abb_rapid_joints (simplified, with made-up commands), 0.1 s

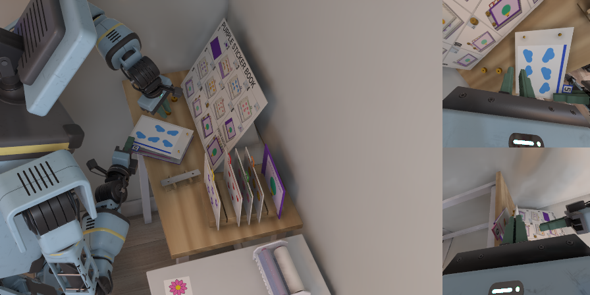R joints 25 13 -52 109 -27 -11 130, 407 97 860, 68 73 1, 5 -6 100, 2. L joints 125 24 -110 104 -105 73 16, 532 96 929, 33 6 -94, -86 -38 -33, 13. Torso joints 431. Base. Camera -68 -1040 2154, 40 55 -73, 83 -55 4
T_ROB_R: MoveAbsJ [24.9,12.5,-51.8,109.3,-27.1,-11.3,129.6], v10, fine, tool0;
T_ROB_R: g_MoveTo 2.1;
T_ROB_L: MoveAbsJ [124.6,24.4,-109.8,104.0,-104.7,73.0,16.1], v10, fine, tool0;
T_ROB_L: g_MoveTo 13.4;
Set_torso [430.7];
Set_base [0.0,0.0,0.0];

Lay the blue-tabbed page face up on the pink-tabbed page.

T_ROB_R: MoveAbsJ [24.3,12.2,-51.3,108.4,-27.5,-10.2,129.4], v40, fine, tool0;
T_ROB_R: g_MoveTo 0.3;
Set_base [0.1,0.0,0.0];
